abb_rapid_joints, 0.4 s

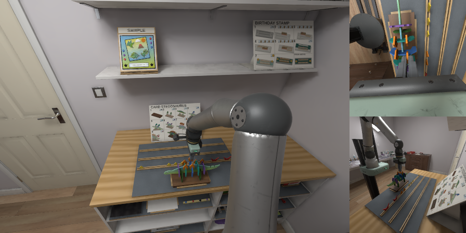R joints 21 24 23 112 -13 47 -80, 505 -12 1011, 0 0 -100, 100 0 0, 3. Torso joints 571. Base. Camera 21 139 1603, 83 -10 -55, -12 -99 0
MoveAbsJ [20.7,24.0,23.3,111.7,-12.9,46.7,-80.3], vmax, fine, tool0;
g_MoveTo 3.2;
Set_torso [571.0];
Set_base [0.0,0.0,0.0];

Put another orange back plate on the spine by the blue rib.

MoveAbsJ [20.7,24.3,23.2,112.1,-13.1,46.0,-80.2], vmax, fine, tool0;
g_MoveTo 0.2;
Set_base [0.0,-0.1,0.0];
